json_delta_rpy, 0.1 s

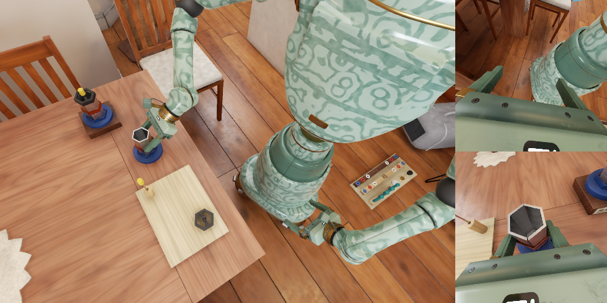R 482 -431 812, 75 -26 -61, -33 -94 0, 59. L 308 127 701, -21 -74 -64, -96 27 0, 110. Base. Camera 666 28 1544, -40 -26 -88, -62 78 5

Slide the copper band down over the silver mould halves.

{"right": {"position": {"x": -0.3, "y": -0.2, "z": 0.4}, "grip": 0.69}}
